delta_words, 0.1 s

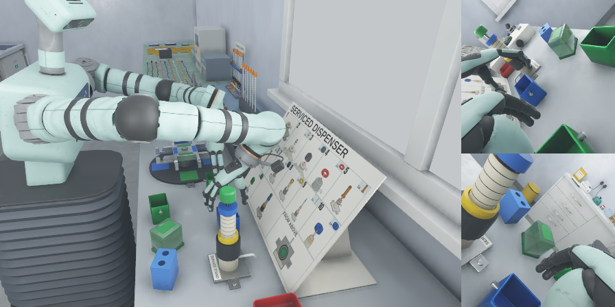R -10 464 646, -1 100 0, -96 0 -27, 74, tips 12 -4 104, 18 82 105, 3 82 105. L -47 464 818, 0 100 0, -22 0 98, 73, tips 13 3 105, 18 -82 105, 4 -82 105. Base. Camera 544, 0 45 89, 100 1 0

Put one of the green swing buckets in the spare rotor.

R right 0 close 1t500500500i500500500m500500500 L right 2 down 9 away 3 close 4t500497500i500505500m500505500 B500500500
